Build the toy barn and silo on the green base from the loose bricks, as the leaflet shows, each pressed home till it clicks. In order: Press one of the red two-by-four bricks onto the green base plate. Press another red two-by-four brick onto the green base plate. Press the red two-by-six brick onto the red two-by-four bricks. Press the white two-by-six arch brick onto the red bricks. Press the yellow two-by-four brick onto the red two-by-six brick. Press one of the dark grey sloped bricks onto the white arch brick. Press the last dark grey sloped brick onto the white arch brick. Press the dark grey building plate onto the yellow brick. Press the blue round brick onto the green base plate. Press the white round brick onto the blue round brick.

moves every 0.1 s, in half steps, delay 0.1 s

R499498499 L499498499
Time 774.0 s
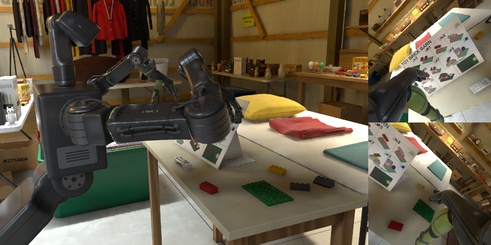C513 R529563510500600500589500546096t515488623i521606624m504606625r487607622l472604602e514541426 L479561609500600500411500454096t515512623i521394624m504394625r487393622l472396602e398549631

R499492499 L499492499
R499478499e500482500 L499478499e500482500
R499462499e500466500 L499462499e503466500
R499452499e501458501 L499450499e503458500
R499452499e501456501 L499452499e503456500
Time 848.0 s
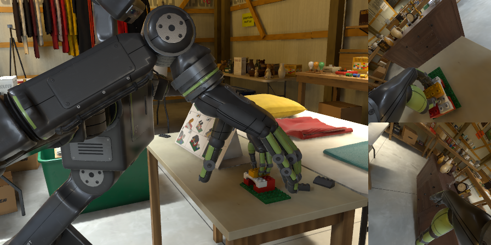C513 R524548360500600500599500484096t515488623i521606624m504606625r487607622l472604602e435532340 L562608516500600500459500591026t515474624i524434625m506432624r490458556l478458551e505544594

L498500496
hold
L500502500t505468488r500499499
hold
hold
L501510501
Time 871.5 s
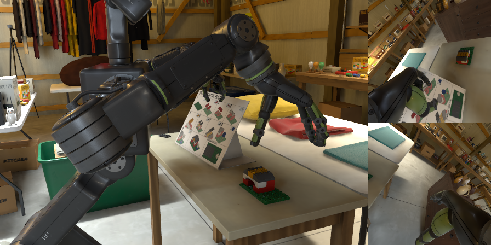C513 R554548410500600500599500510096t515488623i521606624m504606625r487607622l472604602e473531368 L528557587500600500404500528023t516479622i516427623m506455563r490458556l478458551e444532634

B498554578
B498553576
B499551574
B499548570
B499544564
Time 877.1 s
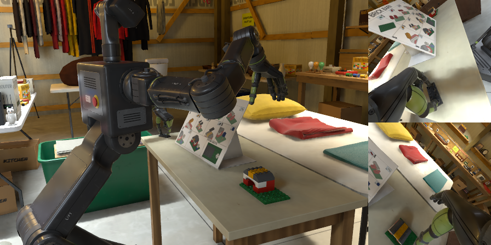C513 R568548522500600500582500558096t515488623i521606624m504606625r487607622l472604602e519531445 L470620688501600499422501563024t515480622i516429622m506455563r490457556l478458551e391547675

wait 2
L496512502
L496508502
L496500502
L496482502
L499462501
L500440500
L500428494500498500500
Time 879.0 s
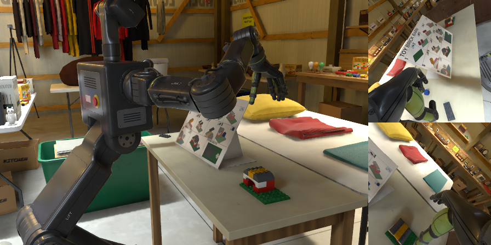C513 R568548522500600500582500558096t515488623i521606624m504606625r487607622l472604602e519531445 L472578677500600500412500548028t516484607i516424608m506457574r490460566l479461560e381535673

L500498500t500495500i500505500
Li500505500
Lt500498500i500505500
Li501505500
Lt501497500i501505500
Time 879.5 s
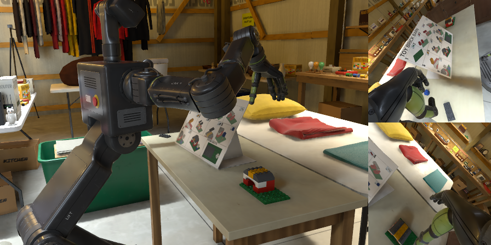C513 R568548522500600500582500558096t515488623i521606624m504606625r487607622l472604602e519531445 L472578677500600500412500548018t516477607i517432608m506457574r490460566l479461560e381535673

Lt501496500i501505500
Lt500496500i500505500
Lt500496500i500505500
Lt500496500i500505500
Lt501496500i501505500
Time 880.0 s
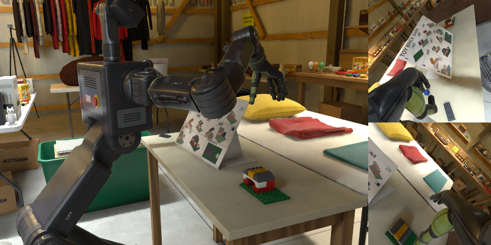C513 R568548522500600500582500558096t515488623i521606624m504606625r487607622l472604602e519531445 L472578677500600500412500548009t517472607i518440608m506457574r490460566l479461560e381535673

Lt501496500i501505500
Lt500496500i500505500
Lt500496500i501505500
Lt500496500
Lt500498499i500500499
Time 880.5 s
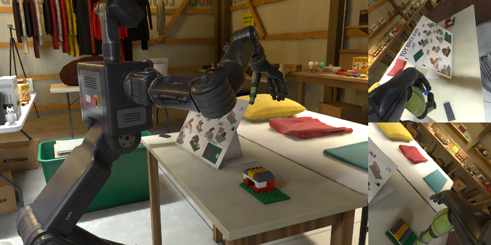C513 R568548522500600500582500558096t515488623i521606624m504606625r487607622l472604602e519531445 L472578677500600500412500548000t518466607i519447608m506457574r490460566l479461560e381535673

L497504506500502500500t499511499i498484499
L496514516500506500500t497522504i497476503
L495520523500510500500t497520510i496470513
L495522526500510500500t498518513
L495530523500510500500i499490507
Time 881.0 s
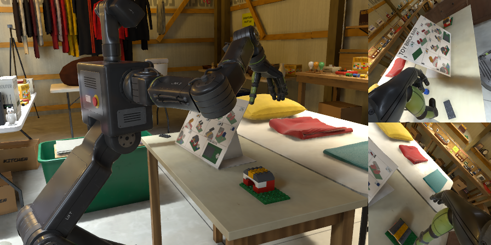C513 R568548522500600500582500558096t515488623i521606624m504606625r487607622l472604602e519531445 L472581680500600500414500551027t515483611i516425614m506457574r490460566l479461560e382536673

L495542520500508500500t499507504i500496502
L495548517501506501500t498501501
L496550516500506500500t499501501
L497552514501506499500t501501500
L497552511501504499500
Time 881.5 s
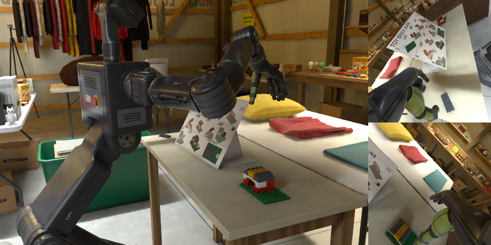C513 R568548522500600500582500558096t515488623i521606624m504606625r487607622l472604602e519531445 L471592686500600499418500558043t513493621i515413621m506457574r490460566l479461560e384539674

L497550509500504500500
L497552506
L499544504
L499532501
L499526501
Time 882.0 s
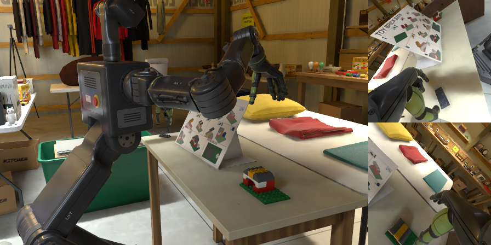C513 R568548522500600500582500558096t515488623i521606624m504606625r487607622l472604602e519531445 L470607688500600499420500560044t515494620i515412621m506457574r490460566l479461560e387543675

L500524500
L500516500500502500500
hold
hold
L499502499
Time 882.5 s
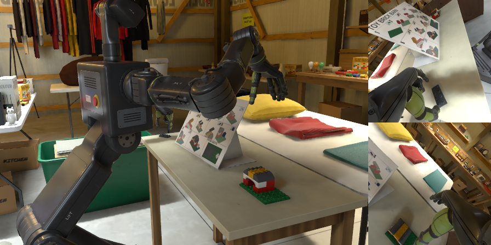C513 R568548522500600500582500558096t515488623i521606624m504606625r487607622l472604602e519531445 L470612688500600499421500561044t515494620i515412621m506457574r490460566l479461560e388545675

L499520499503500500500
L499538499e507504501
L499544499
L500538500
L500528500
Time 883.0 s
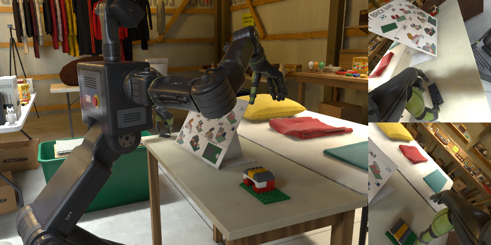C513 R568548522500600500582500558096t515488623i521606624m504606625r487607622l472604602e519531445 L470619688500600501421500561044t515494620i515412621m506457574r490460566l479461560e390546675

L499518499
L499508499
L499506499t499500501
Lt498500501
Lt499500501
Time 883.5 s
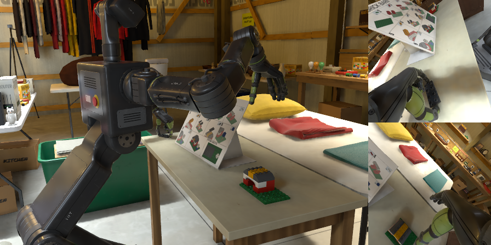C513 R568548522500600500582500558096t515488623i521606624m504606625r487607622l472604602e519531445 L470623688500600501420500561045t515494620i515413621m506457574r490460566l479461560e391547675

Lt499498498i500504495
L499510501t500494492i500505493
L499510501i500504493
Lt500495492i500504492
Lt500498502i500504501
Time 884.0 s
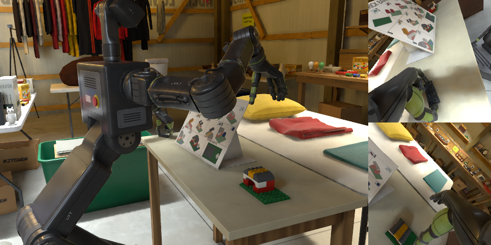C513 R568548522500600500582500558096t515488623i521606624m504606625r487607622l472604602e519531445 L470624688500600501421499561038t515490615i515417615m506457574r490460566l479461560e391548675

Lt501497504i501505503m500500498r500499498l500500498
L499500499t501496503i501505501m500500497
Lt501493496i501505496r500500497l500500498
Lm500500497r500500498l500499498
L497498500t500494497
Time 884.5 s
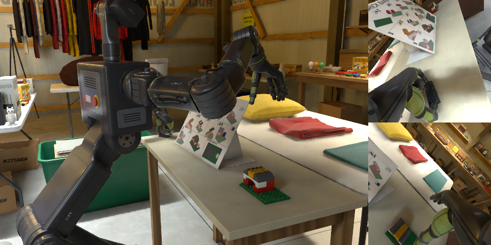C513 R568548522500600500582500558096t515488623i521606624m504606625r487607622l472604602e519531445 L470624688500600501421500561036t515489615i515420613m506457572r490459563l479461558e391548675

L499486499
L499468499
L499452499
L499434499t500493499i500507499m500499499r500499498l501500498
L500422497500498500500t501492499i501508499m500499498
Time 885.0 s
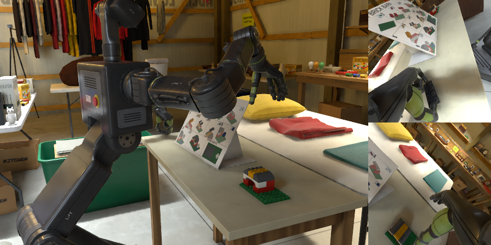C513 R568548522500600500582500558096t515488623i521606624m504606625r487607622l472604602e519531445 L470618688500600501421500561035t515488613i516419611m506457570r490459562l478460556e389546675

L505408486500492500500
L512398470500486500500t501490499i501509498m500500498r500500498l500499499
L520396453499476501500
L528396436499468501500t500488498i501511497m500500498r500499498l500499499
L534404421500460500500
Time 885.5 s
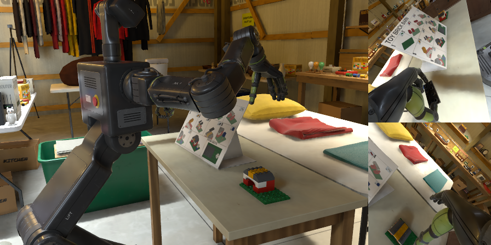C513 R568548522500600500582500558096t515488623i521606624m504606625r487607622l472604602e519531445 L473593682500600501414499551036t516488613i515420611m506456567r490459559l479459554e383539674

L536416413500454500500t500487498i502512497m500500498l500500499e499476501
L542426404499450499500e520478508
L543434400497450500500t500485497i502514496m500500498r499499498l500500498e544482512
L544444396497448500500e568478518
L546450397499446499500e598474519
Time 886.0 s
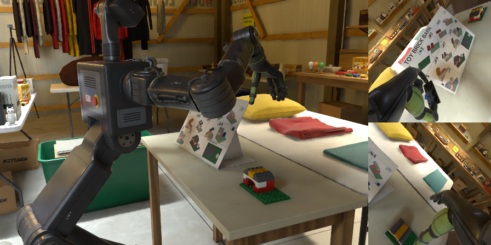C513 R568548522500600500582500558096t515488623i521606624m504606625r487607622l472604602e519531445 L483571658499600501401499512036t515488613i516420611m506456564r490457558l478459553e386533675

L549456394499444499500e629468516
L549462391497442500500e658456502
L550468387497440500500e685446478
L550474387499440499500e690438449
L547482390500442500500e675428424
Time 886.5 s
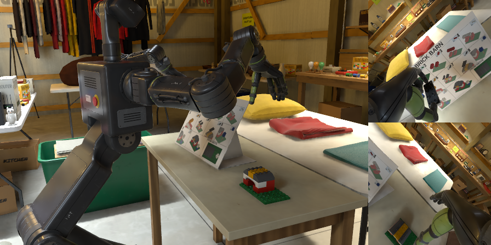C513 R568548522500600500582500558096t515488623i521606624m504606625r487607622l472604602e519531445 L497560629499600500408500460036t515488613i515420611m506456564r490457556l478459551e424523676

L542486399499448501500e641414405
L532492417500458500500e599420409
L521496443499468499500e561440425
L509498470499482499500e530468457
hold
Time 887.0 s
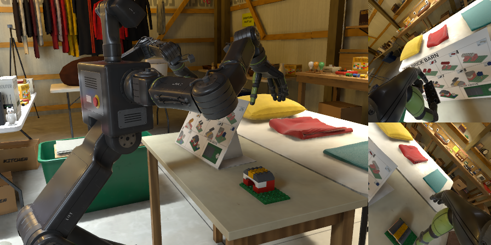C513 R568548522500600500582500558096t515488623i521606624m504606625r487607622l472604602e519531445 L507557604499600500434500425036t515488613i515420611m506456564r490457556l478459551e457503654

L497498500
hold
hold
B500495493
B500487481
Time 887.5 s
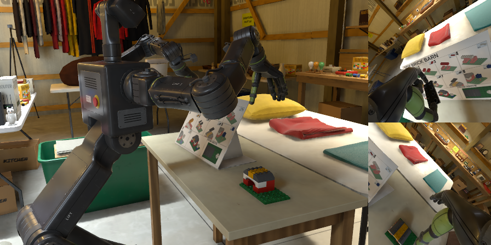C513 R568548522500600500582500558096t515488623i521606624m504606625r487607622l472604602e519531445 L508557603500600500436500423036t515488613i515420611m506456564r490457556l478459551e458502652

B499477466
B498468453
B498460442
B498455434
B497452429
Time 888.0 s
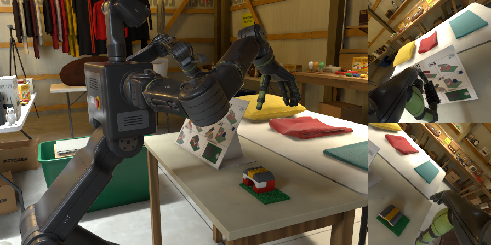C513 R570548492500600500589500546096t515488623i521606624m504606625r487607622l472604602e511531422 L522557580500600500425500433036t515488613i515420611m506456564r490457556l478459551e480502636

B496451428
B497453430
B497456434
B498462443
B498468454
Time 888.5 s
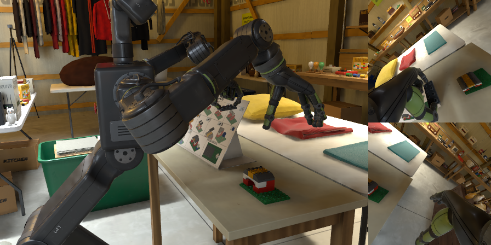C513 R563548434500600501598500521096t515488623i521606624m504606625r487607622l472604602e487531383 L539557532500600501411500455036t515488613i515420611m506456564r490457556l478459551e513502598

B499478468
B500488481
hold
hold
hold
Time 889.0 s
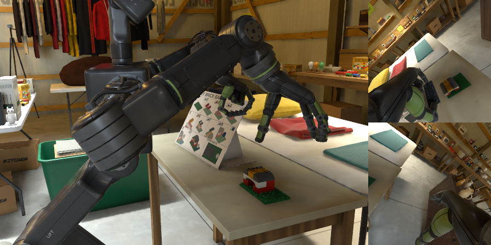C513 R555548412500600500599500510096t515488623i521606624m504606625r487607622l472604602e475531370 L542557512500600500406500465036t515488613i515420611m506456564r490457556l478459551e523502581

hold
hold
hold
hold
hold
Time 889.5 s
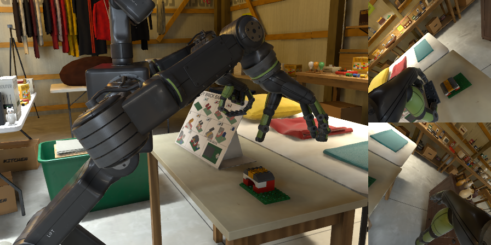C513 R555548412500600500599500510096t515488623i521606624m504606625r487607622l472604602e474531370 L543557512500600500406500465036t515488613i515420611m506456564r490457556l478459551e524502580

L521508507e494488500
R499498501 L547522509e496492504
L560546510e507520504
L560572510e518546504
L550588509e521552498
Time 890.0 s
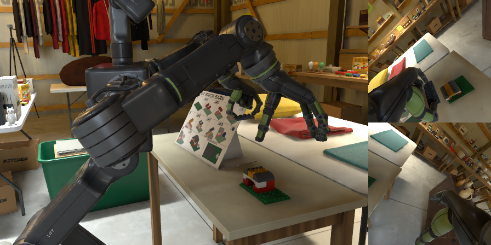C513 R555548412500600500599500510096t515488623i521606624m504606625r487607622l472604602e474531370 L551563514500600500406500465036t515488613i515420611m506456564r490457556l478459551e524503581

L538592509e521558498
L527598507e521570498
L518600504
L511594503
L506584503
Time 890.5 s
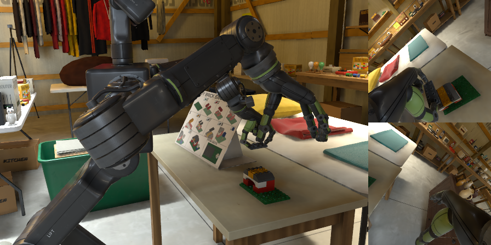C513 R555548412500600500599500510096t515488623i521606624m504606625r487607622l472604602e475532370 L561589515499600501406499465036t515488613i515420611m506456564r490457556l478459551e529520580

L500562503499500499500
L499542501
L499520501
hold
hold
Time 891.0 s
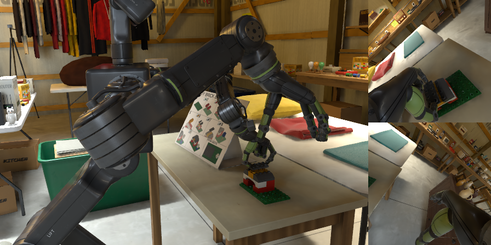C513 R555548412500600500599500510096t515488623i521606624m504606625r487607622l472604602e475532370 L562604516500600500406500465036t515488613i515420611m506456564r490457556l478459551e531530579

hold
L500502506489500497500e495498520
L503508508479500496500
L503510508483500498500
L499510504
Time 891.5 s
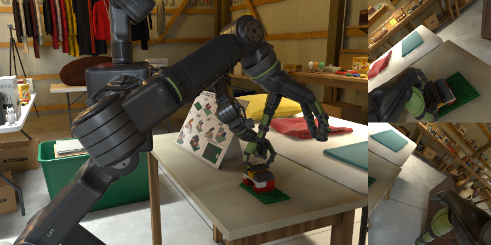C513 R555548412500600500599500510096t515488623i521606624m504606625r487607622l472604602e474531370 L563606516501600491406498465036t515488613i515420611m506456564r490457556l478459551e530530583

L499506501
L497506500
hold
hold
L499502501
L499500501500502500500
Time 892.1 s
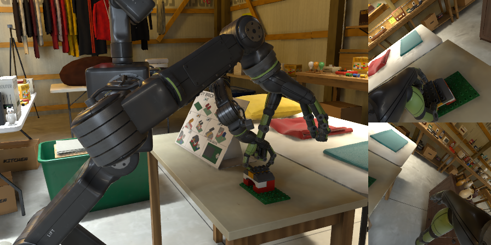C513 R555548412500600500599500510096t515488623i521606624m504606625r487607622l472604602e474531370 L563607516502599489406498466036t515488613i515420611m506456564r490457556l478459551e529532585

L500500503
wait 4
L499502501
hold
hold
L499508501t501478496i503520494m500499499l500499500
L497516503t501476495i503522493r500500499
L497522503t502475494
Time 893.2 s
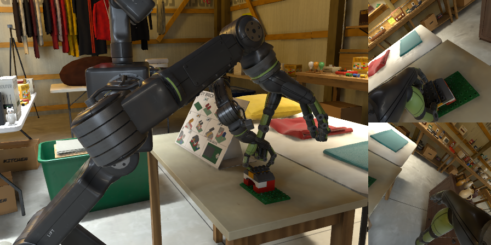C513 R555548412500600500599500510096t515488623i521606624m504606625r487607622l472604602e474531370 L563607516502599489406498466036t515489613i515420611m506455563r490457556l478459551e529532585

L497528503i504522493
L497530503
L497532503
hold
hold
